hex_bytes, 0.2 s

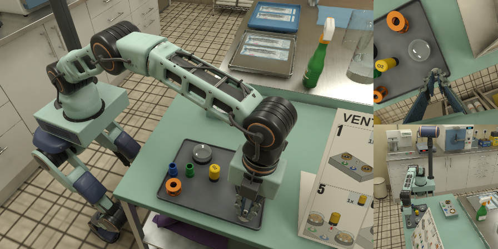R 124 557 289, 0 100 0, 88 0 -48, 11. Base. Camera 1452, -2 69 72, 100 3 0

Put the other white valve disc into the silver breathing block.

8087FE7758037FF814EE7800800800
